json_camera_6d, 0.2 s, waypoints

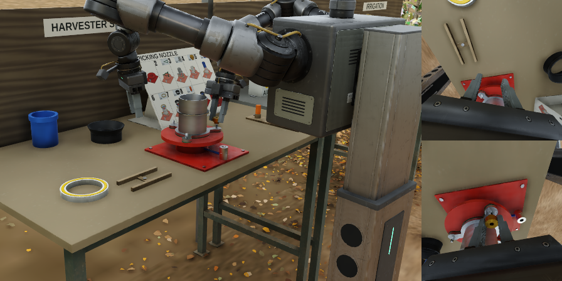R 20 -75 1626, -20 98 7, 81 21 -54, 25. L -221 -88 1438, 11 91 39, -43 -31 85, 42. Base. Camera 565, 3 -95 -33
{"right": {"position": [0.020, -0.075, 1.626], "rotation": [0.545, 0.051, 0.837, 0.813, 0.211, -0.542], "gripper": 0.025}, "left": {"position": [-0.221, -0.088, 1.438], "rotation": [-0.897, 0.257, -0.358, -0.428, -0.312, 0.848], "gripper": 0.042}, "base": [0.000, 0.000, 0.000]}

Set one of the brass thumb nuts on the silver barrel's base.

{"right": {"position": [0.021, -0.067, 1.629], "rotation": [0.545, 0.050, 0.837, 0.813, 0.211, -0.542], "gripper": 0.000}, "left": {"position": [-0.221, -0.088, 1.438], "rotation": [-0.898, 0.256, -0.358, -0.428, -0.312, 0.848], "gripper": 0.042}, "base": [0.000, 0.000, 0.000]}
